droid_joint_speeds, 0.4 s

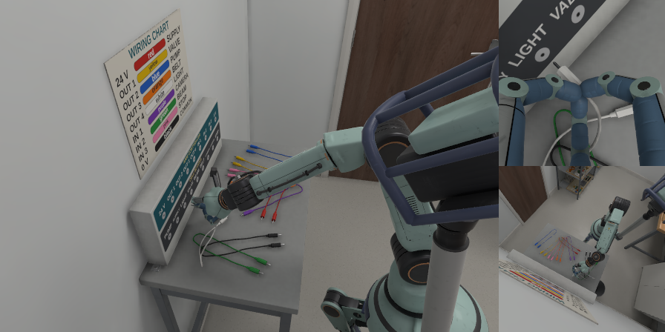R joints -21 7 105 -63 30 -136, 584 104 72, 69 -17 -71, -69 -46 -56, 2, tips 0 -9 130, 9 2 133, -8 1 133. Torso joints 89. Base. Camera 131 664 829, 35 -68 -64, -89 -45 -2

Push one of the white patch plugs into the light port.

[-0.01, 0.08, -0.16, 0.16, 0.05, -0.18, 1.00, 0.000, 0.000, 0.000, 0.000, 0.000, 0.000, 0.000, 0.000, 0.000, 0.000, 0.000, 0.000, 0.000]
